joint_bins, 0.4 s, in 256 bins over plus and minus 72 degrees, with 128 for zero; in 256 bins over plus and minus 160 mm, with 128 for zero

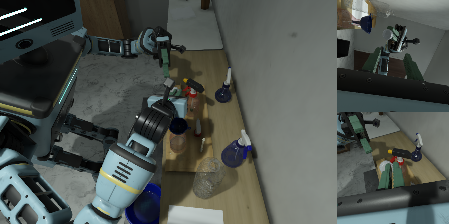R joints 112 41 -66 105 -80 44 -22, 568 -28 276, 28 87 -41, 96 -25 13, 5. L joints 76 37 -27 109 -65 51 48, 526 83 290, 14 -99 0, 1 0 100, 52. Torso joints 322. Base. Camera 571 -426 720, -6 58 -81, 100 3 -5

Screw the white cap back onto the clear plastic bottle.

106 123 143 127 146 110 107 13 132 124 123 125 123 125 130 121 128 128 128 128
